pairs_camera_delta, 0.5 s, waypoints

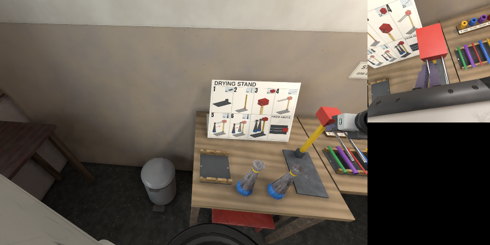R 526 21 580, 9 17 98, 99 10 -10, 7. Base. Camera 685, 0 -70 -71

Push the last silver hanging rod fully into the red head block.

position x=+0 y=-2 z=+1 rotation rx=+0.2 ry=+0.0 rz=-0.1 grip=-7 | base forward=+0 left=+0 turn_left=+0.0
